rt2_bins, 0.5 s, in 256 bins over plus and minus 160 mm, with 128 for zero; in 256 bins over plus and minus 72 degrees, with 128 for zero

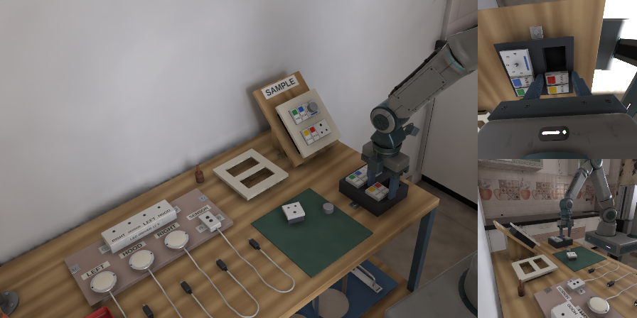R 429 -23 54, 0 -1 -100, -99 -11 0, 57. Base. Camera -208 698 886, 71 -35 -61, -51 -86 -9

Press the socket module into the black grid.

0 143 167 153 128 128 120 124 128 128 128
